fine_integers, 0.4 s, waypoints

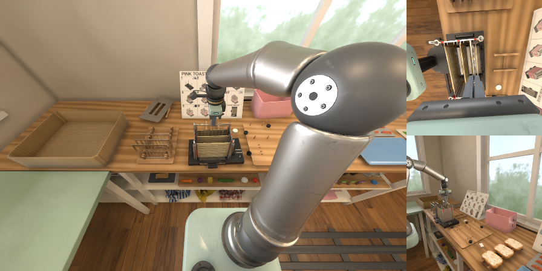R 461 101 1029, -1 0 -100, 100 3 -1, 2. Base. Camera 9 150 1480, 64 0 -77, 0 -100 0
46135,10132,102938,-21808,-22511,95,176,0,0,0

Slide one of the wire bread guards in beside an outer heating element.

46014,10197,98498,-21789,-22479,18,21,-3,21,0
